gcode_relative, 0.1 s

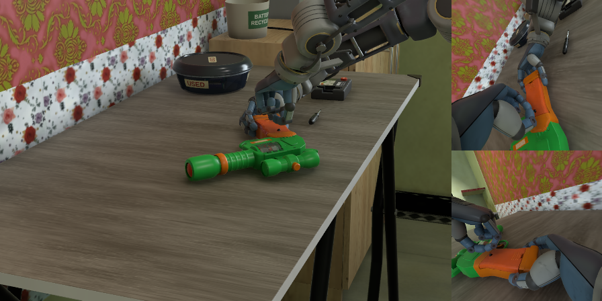R 861 -170 22, -26 85 -46, 96 30 0, 42, tips 12 13 104, 20 67 105, 5 68 105, -8 36 47. L 834 -104 48, 0 0 -100, -75 66 0, 0, tips 14 -34 90, 16 -43 91, 5 -37 55, -9 -35 50. Camera 664 1171 446, 19 -93 -33, -98 -20 -2

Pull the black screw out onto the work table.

T1 G91 G1 X0.0 Y0.1 Z0.0 A0.0 B0.0 C0.0 S26.9
T2 G91 G1 X0.0 Y0.1 Z0.0 A-0.2 B-0.1 C3.9 S3.3
T2 M100 (thumb) 0.0 2.1 0.0
T2 M100 (index) -0.1 -2.6 -0.1
T2 M100 (middle) 0.0 0.9 0.6
T2 M100 (ring) 0.0 0.6 1.3
